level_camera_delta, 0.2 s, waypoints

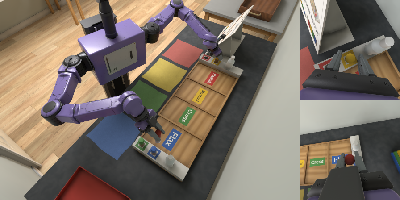R 23 753 319, 56 75 -36, -54 0 -84, 30. L 467 893 974, 53 82 22, 37 0 -93, 50. Base. Camera 1800, -2 83 56, 100 3 0

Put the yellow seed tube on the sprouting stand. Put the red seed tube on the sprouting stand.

R500500500500500500490 L486469493500501500500 B500500500
